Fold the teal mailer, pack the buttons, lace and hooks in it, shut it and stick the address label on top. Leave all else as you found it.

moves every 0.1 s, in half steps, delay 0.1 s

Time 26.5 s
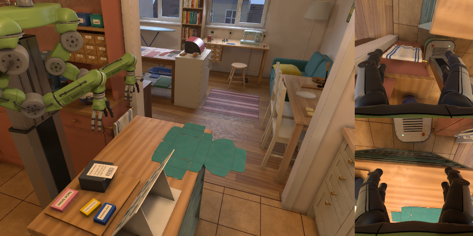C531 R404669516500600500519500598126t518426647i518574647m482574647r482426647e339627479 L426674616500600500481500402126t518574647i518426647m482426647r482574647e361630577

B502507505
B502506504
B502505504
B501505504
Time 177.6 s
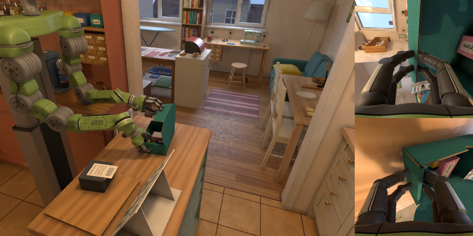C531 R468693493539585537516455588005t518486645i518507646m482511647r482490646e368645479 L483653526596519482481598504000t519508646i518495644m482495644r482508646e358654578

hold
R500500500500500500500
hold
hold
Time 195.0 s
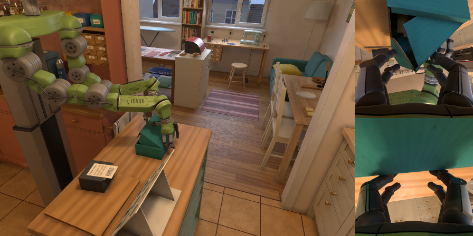C531 R501690502522597512523483596065t518460646i518540647m482540647r482460647e410617488 L474672529512551415599484504068t518541647i518457646m482460647r482540647e389649581

L486534506486496483500i500507500
L484530505489498482500t501499500
Rt501500501 L491518503493498489500t501500500i500504501
Lt501495500i500506500m500506500r500494500
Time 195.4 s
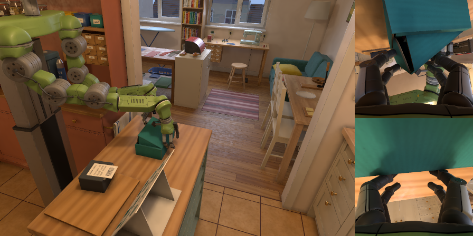C531 R501690502522597512524483596065t518459646i518540647m482540647r482460647e410617488 L472678530518542411596475508069t517542647i518457646m482460647r482540647e383653582

L498504499t501491499i500510499m500511499r500489499
Lt501487498i500517498m500516497r500484497
Rt500504500i500496500m500496500r500504500 L498502499499500504500t501491499i500513499m500509499r500492499
Rt500510499i500490500m500491500r500509500 L499502504495502511500t501494500i500508500m500503500r500501500
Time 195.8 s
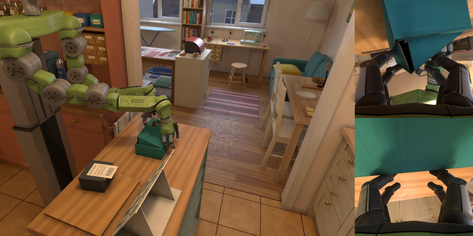C531 R501690502522597512524483596065t519459647i518540647m482540647r482460647e411617488 L472678530519540410596473508067t517541647i518458646m482465646r482531646e382654582

Rt500512499i500488500m500488500r500512500 L500504508488504519500t501496500i500503500m500501500r500507501
Rt500512500i500488500m500488500r500512500 L499506510485500529500t501496500i500502500m500499500r500507501
Rt500512500i500488500m500488500r500512500 L498508506483494535500t501497500i500502500r500506501
Rt500512500i500487500m500488500r500512500 L497508495482484536500t501499500i500501500m500498500r500504501
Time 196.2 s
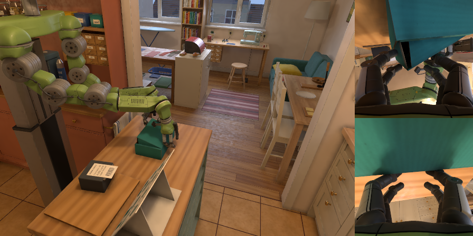C531 R501691502522597512524482596044t518470647i518531647m482530647r482470647e410617488 L472678531513535407598484508066t517541647i518459647m482466646r482533646e386653583

Rt500509497i500487496m500487496r500513496 L496508484485472529500m500498500r500503500
Rt500520491i500470487m500470487r500529487 L495512475486460510500i500501500m500498500r500503500
R497492497t500527486i500461478m500462478r500538478 L496516474487456494500m500498500
R502472492500502500500t500521491i500471486m500473486r500527486 L495516482491468487500t501500500m500498500
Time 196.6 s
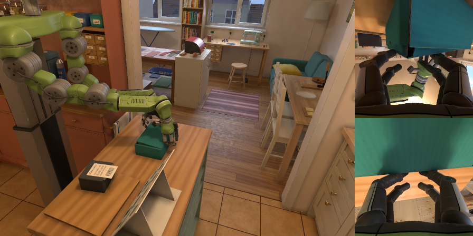C531 R501690502522597512524483596013t518485644i518514643m482512643r482488643e410617488 L472680529525527407596503527069t517540647i518455646m482464646r482537646e379655582

R506450487500508500500t500510497i500486495m500484493r500517493 L496512492496482484500t501499500i500506500m500499500r500499500
R500438479500514500500t500505499i500494499m500491497r500509498 L499508497
R483436467503524505500t500489505i500515507m500513506r500487506 Lt501500500m500497500r500502500
R453434448506542514500e472492477 L499508497501498498500t500501500i500507500r500503500e500504500
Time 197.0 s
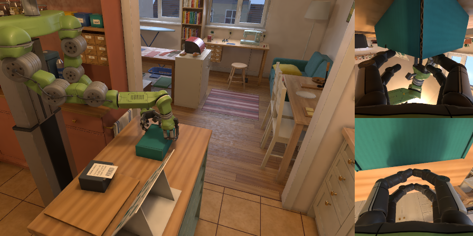C531 R501681500523597511529482594000t518492642i518503641m482506642r482495641e410614487 L472681527541521411591496541070t518540647i518454646m482462646r482537646e370659581

R449452449506540514500e471496478 Li500509500e496504499
R471480472 Li500510500
Ri500502500 Li500511501
R502500501 Li500511501
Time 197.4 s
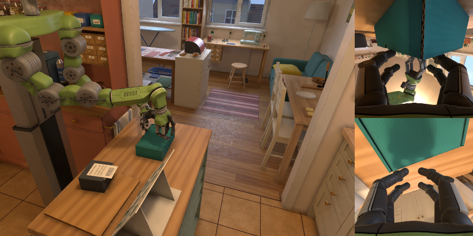C531 R493672491519598510551482584019t518482647i518517647m482517647r482483646e405613484 L472681527541520411591497541070t518540647i518455646m482460646r482540646e370659580

Li500512501
Li500512500
Li500513500
L498500499500500500500i500514499
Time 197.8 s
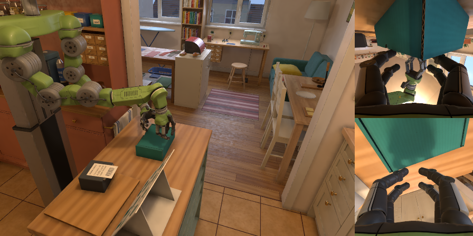C531 R494672491518598509551482584020t518482647i518518646m482518647r482482646e405613484 L472681527541520411591497541069t518540647i518455647m482460646r482540646e370659580

Li500514499
Li500511499
Lt500499500
hold
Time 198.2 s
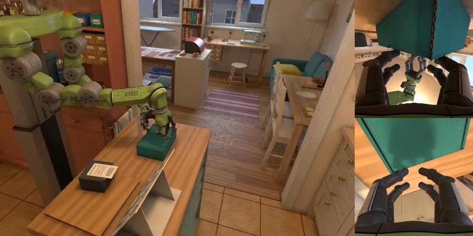C531 R494672491518598510551483584020t518482647i518518646m482518647r482482646e405613484 L472681527541520411591498541062t518541647i518463647m482460646r482540646e370659580

R492494498500502500500 Li500506499
R486488491501508503500 L496504499503498497500i500504499
R468474473503524505500 L496508499504498495500i500503499
R441456446505544512500e471500478 Li500502499
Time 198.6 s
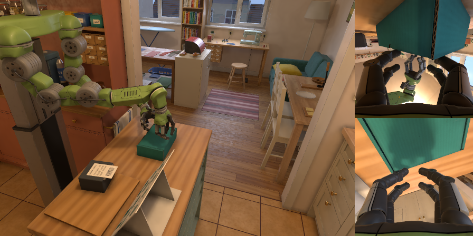C531 R493671490518598509553483583020t518482647i518518646m482518647r482482646e404613484 L472681527541520411591497542060t518540647i518464646m482460646r482540646e370659580

R428450428509560513500e457500470 Li500501500e500502500
R438460431509570505500
R451476437506574495500 Li500499500
R461486444503576490500
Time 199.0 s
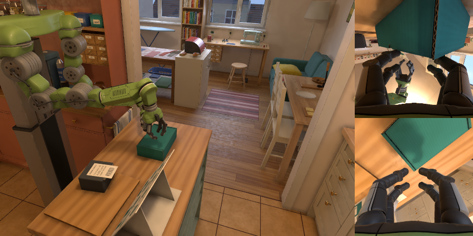C531 R480662478516598508582482554020t518482647i518518646m482518647r482482646e394613478 L472681527542520411591496542060t518540647i518464646m482460646r482540646e369659580

R465490445504578489500 Li500497501
R464492447504578487500e447530496 Li500497501e500500500
R463496451501576484500e449546501 Li500496501e498498499
R462500459493574481500e453556511 Li500496501e498498499
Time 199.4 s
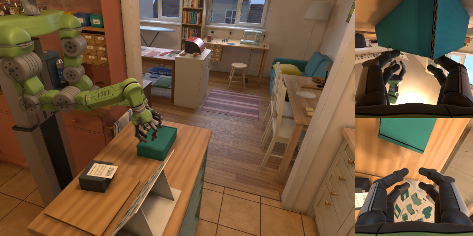C531 R472659465527596498596473500020t518482647i518518646m482518647r482482646e381618477 L472681527542520411591496542061t518540647i518463646m482460646r482540646e370659580

R462504467488574479500e453556517 Li500495501e498498499
R462510476484574478500e454546521 Le498498499
R462514480480572477500 Li500494500
R462516482478572476500 Li500493500
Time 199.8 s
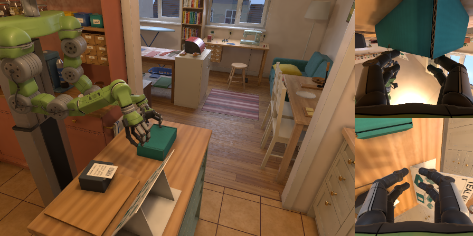C531 R465659458534591478581459458020t518482647i518518646m482518647r482482646e371629480 L472681527542520411591496542061t518540647i518463647m482460646r482540646e370658580

R462518482477572478500
R463520484477572480500 L494508498i500492500
R464524487472572483500
R464530487466570489500 Li500492501
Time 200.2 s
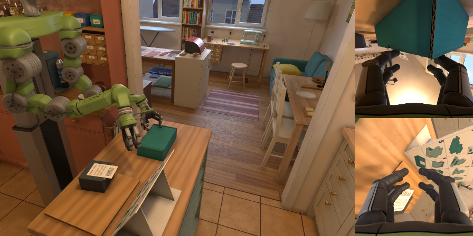C531 R456663452526578443536438431020t518482647i518518646m482518647r482482646e365634484 L473681527542520412591496542062t518540647i518462646m482460646r482540646e370658580

R464534489464570495500 Li500491501
R463536491463570497500
R469528492470556497500
R485512495484530497500 Li500491500
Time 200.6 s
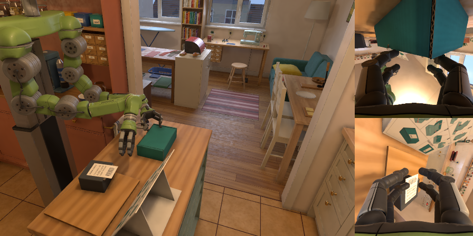C531 R447670449493559419498419441020t518482647i518518646m482518647r482482646e376633488 L473681527542520412591496542063t518540647i518461647m482460646r482540646e370658580

R495502496
hold
hold
R495526494500510500500 L494490498t500495500i500502500m500505500r500495500
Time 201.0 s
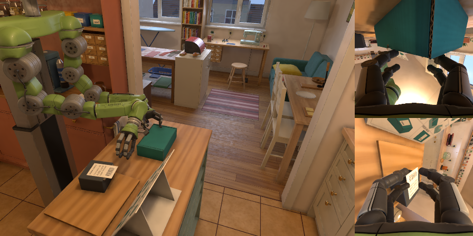C531 R445671449483553417490415448020t518482647i518518646m482518647r482482646e380633489 L473681527542520412591496542064t518540647i518460647m482460646r482540646e370658580

R493550487500518500500 L499472502505498504500t500489500i500510500m500511500r500489500
R493550481500516500500 L512466510519486520500t500488500m500512500r500488500
R489536480501512498500 L520474517534474538500t500488500i500512500m500512500r500488500
R488520479e504500495 L523480522540468546500t500494500i500512500m500511500r500489500e519476493
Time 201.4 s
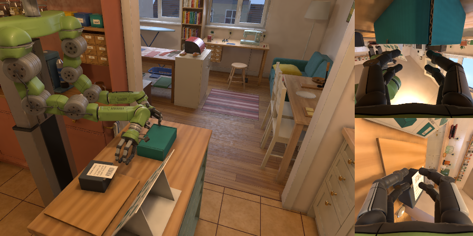C531 R444679446475552419485415450020t518482647i518518646m482518647r482482646e385633488 L474678528544528415589499546048t518531647i518466647m482468646r482532647e369657580

R488508479501502498500 L526482525542466548500t500494500i500505500m500504500r500495500
R489502480 L529486528542464548500t500496500i500505500m500504500r500496500
R491502481500500500500 L533488527543464549500t500496499i500504499m500503499r500496499
R494500479 L534488525543464551500t500491497i500513496m500513496r500487496
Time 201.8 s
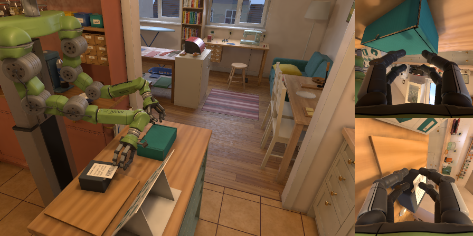C531 R442682442472553420483415450020t518482647i518518646m482518647r482482646e384633486 L479675534545566440573511567031t518523647i518475647m482476646r482523647e376650578

R493500481 L532488525540468548500t500498500i500501500m500501500r500499500
R493500487 L518492516525480529500t500495499i500507499m500506499r500494499
L503494505510492509500t500504501i500496502m500495502r500506502
hold
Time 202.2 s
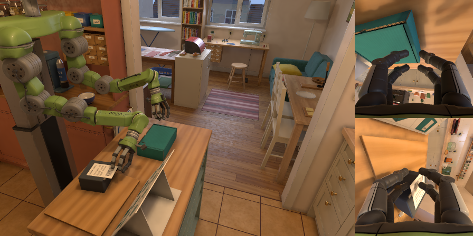C531 R442683438472553420483415450020t518482647i518518646m482518647r482482646e383634485 L486674540530590469553511584020t518518646i518482645m482482645r482517645e393638573

Lt500504501
L497500501500500500500m500498501
hold
hold
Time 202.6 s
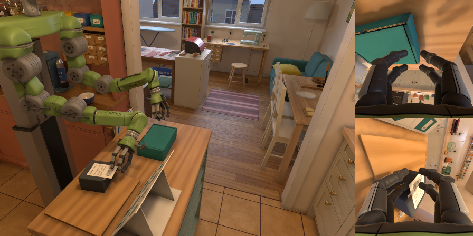C531 R441682438473553420483415450020t518482647i518518646m482518647r482482646e382634485 L485674540530591470552510585025t518521646i518480646m482479646r482521646e394638573

R500500500
hold
R497498501
hold
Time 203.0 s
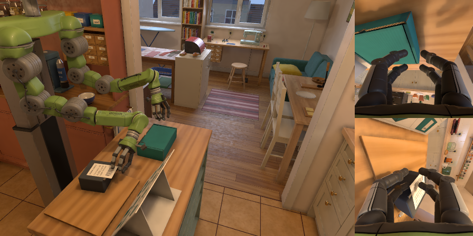C531 R441683438472553420483415450020t518482647i518518646m482518647r482482646e383634485 L486674540530591471552510585025t518521646i518479646m482479647r482521646e394638573

hold
Rt500505500i500495500m500495500r500505500 L501498503508494509500
L507498504515488519500
Rt500505500m500495500 L509498505518484522500
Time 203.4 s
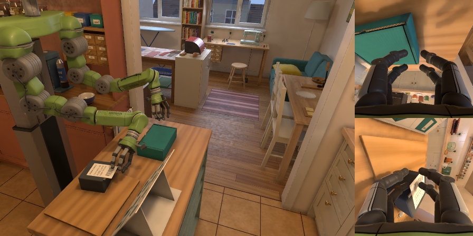C531 R441682439472553420483415450019t518483647i518517646m482517647r482483646e383634485 L486674540528592473551510586025t518521646i518479646m482479647r482521646e395637572

Rt500505500i500495500m500495500r500505500 L508498507518484522500
Rt500505500i500495500m500495500r500505500 L506496506519486520500
Rt500505500i500495500m500495500r500505500 L506496506519486520500
Rt500505500i500495500m500494500r500505500 L508498509517486520500
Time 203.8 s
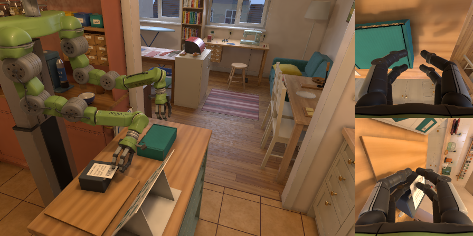C531 R442683438472553420483415450006t518490647i518511647m482511647r482489647e383634485 L488674542514598488539505592025t518521646i518479646m482479647r482521646e405628568

Rt500505500i500495500m500495500r500505500 L511496512516488517500
Rt500501499i500499499m500498499r500501499 L517498520509492511500
Rt500503498i500494497m500493497r500506497 L523498526
R498490499i500496497m500495497r500505497 L515498519
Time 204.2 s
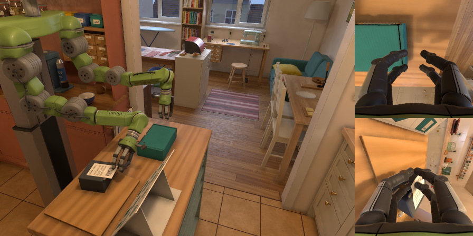C531 R441682439473553420483415450000t518494647i518508647m482508648r482492647e383634485 L490674544503600499531500595025t518521646i518479646m482479647r482521646e414619565

R497480501t500505498i500493497m500491496r500508497 L504498508501500498500
R497472501t500502499i500497499m500495498r500504499 L497498501
R497464501t500502499
R497454501
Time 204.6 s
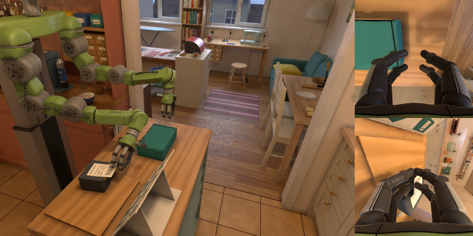C531 R441679438473553420483415450000t518494646i518507646m482507647r482494646e382633485 L493674547502600500531500595025t518521646i518479646m482479647r482521646e416618566

R499448502
R500444500r500503498
R498448499
R496468499
